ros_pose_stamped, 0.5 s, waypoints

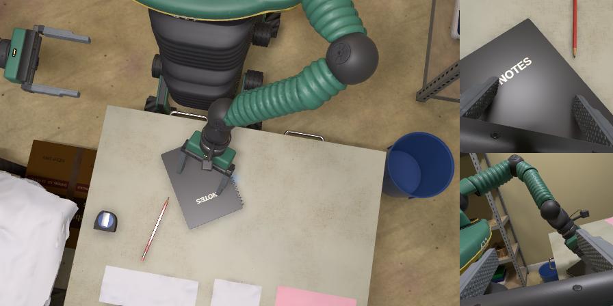R 377 -197 282, -2 100 -7, 100 2 -5, 110. L 544 87 29, 47 -16 -87, -32 -95 0, 104. Camera 680 186 1346, -16 -3 -99, -18 98 0
right_pose: {position: {x: 0.3766, y: -0.1966, z: 0.2820}, orientation: {x: -0.523, y: -0.511, z: -0.465, w: 0.499}}
right_gripper: {position: 0.1100}
left_pose: {position: {x: 0.5438, y: 0.0870, z: 0.0294}, orientation: {x: 0.953, y: -0.157, z: 0.255, w: 0.042}}
left_gripper: {position: 0.1037}

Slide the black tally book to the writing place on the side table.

right_pose: {position: {x: 0.3772, y: -0.1959, z: 0.2821}, orientation: {x: -0.523, y: -0.511, z: -0.465, w: 0.498}}
left_pose: {position: {x: 0.5373, y: 0.0776, z: 0.0239}, orientation: {x: 0.957, y: -0.137, z: 0.252, w: 0.038}}
left_gripper: {position: 0.1040}
